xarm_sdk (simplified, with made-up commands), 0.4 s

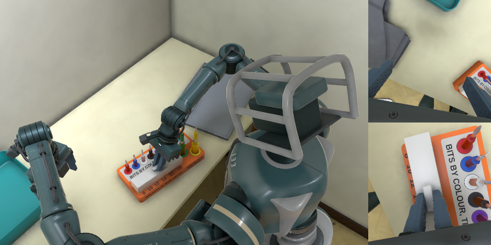R 389 64 87, 8 34 -94, 97 -23 0, 12. L 490 352 251, 0 0 -100, 26 -97 0, 110. Base. Camera -66 532 1060, 39 -53 -76, -80 -60 1
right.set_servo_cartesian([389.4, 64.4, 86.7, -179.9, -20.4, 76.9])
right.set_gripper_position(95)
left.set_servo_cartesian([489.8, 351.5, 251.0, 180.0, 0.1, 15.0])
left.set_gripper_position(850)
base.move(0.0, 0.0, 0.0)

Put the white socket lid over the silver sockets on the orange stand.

right.set_servo_cartesian([389.4, 64.6, 83.1, -180.1, -20.4, 77.0])
right.set_gripper_position(0)
left.set_servo_cartesian([489.7, 351.4, 251.1, 180.0, 0.1, 15.0])
base.move(0.0, -0.1, 0.0)
